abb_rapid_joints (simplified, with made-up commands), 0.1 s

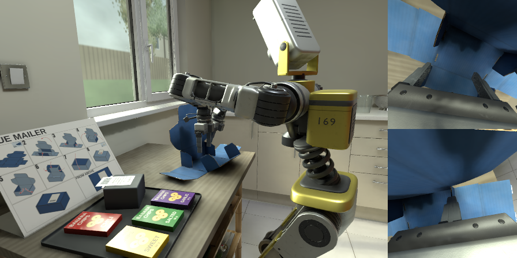R joints 93 44 -102 102 -107 66 59, 516 -175 91, 35 6 -94, 6 -100 -4, 0. L joints 101 5 -110 82 -76 73 -95, 446 -27 99, 1 0 -100, 22 -98 0, 99. Torso joints 380. Base. Camera -179 835 403, 61 -77 -20, -79 -62 -3
T_ROB_R: MoveAbsJ [92.6,44.3,-102.5,101.9,-106.8,65.9,59.3], v10, fine, tool0;
T_ROB_R: g_MoveTo 0.0;
T_ROB_L: MoveAbsJ [101.3,5.3,-110.0,81.6,-75.8,73.3,-95.2], v10, fine, tool0;
T_ROB_L: g_MoveTo 98.9;
Set_torso [379.6];
Set_base [0.0,0.0,0.0];

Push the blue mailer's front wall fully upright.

T_ROB_R: MoveAbsJ [91.4,43.7,-103.2,100.6,-107.8,64.8,59.1], v60, fine, tool0;
T_ROB_L: MoveAbsJ [105.5,8.5,-111.4,89.1,-73.4,72.1,-72.1], v300, fine, tool0;
T_ROB_L: g_MoveTo 102.8;
Set_torso [380.8];
Set_base [0.1,0.0,0.0];
